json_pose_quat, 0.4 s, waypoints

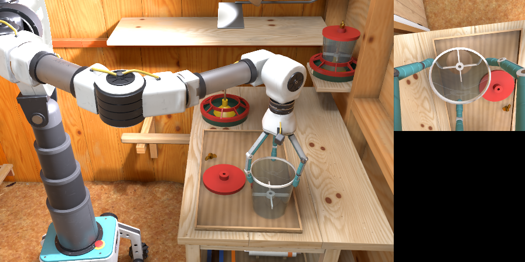R 694 -354 136, 0 0 -100, -72 69 0, 117, tips 0 -64 199, 57 33 200, -56 33 199. Base. Camera 449 -1154 840, 4 82 -57, 100 -7 -2
{"arm": {"position": [0.694, -0.354, 0.136], "rotation": [0.001, 0.393, -0.919, -0.002], "gripper": 0.117, "thumb": [0.000, -0.064, 0.199], "index": [0.057, 0.033, 0.200], "middle": [-0.056, 0.033, 0.199]}, "base": [0.000, 0.000, 0.000]}

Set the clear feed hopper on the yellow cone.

{"arm": {"position": [0.675, -0.341, 0.155], "gripper": 0.102, "thumb": [0.000, -0.050, 0.199], "index": [0.038, 0.022, 0.200], "middle": [-0.037, 0.021, 0.200]}}
